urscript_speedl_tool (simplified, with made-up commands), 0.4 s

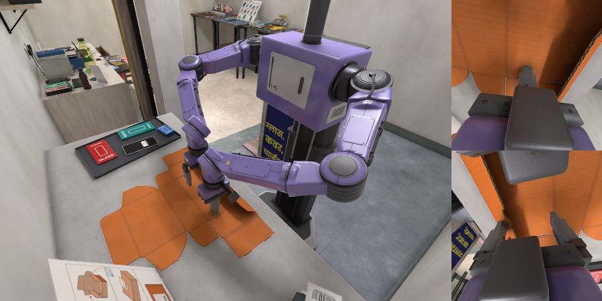R -93 612 604, 1 100 0, -83 1 -56, 94. L -39 650 489, -1 100 -1, 82 1 57, 0. Base. Camera 1465, 0 63 78, 100 0 0

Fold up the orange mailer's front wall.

right: speedl(in_tool([0.000, 0.015, 0.029, 0.00, 0.00, 0.00]), a=5)
right: rq_move(0)
left: speedl(in_tool([0.000, 0.000, 0.000, 0.00, 0.00, 0.00]), a=5)
left: rq_move(255)
set_base([0.000, 0.000, 0.000])
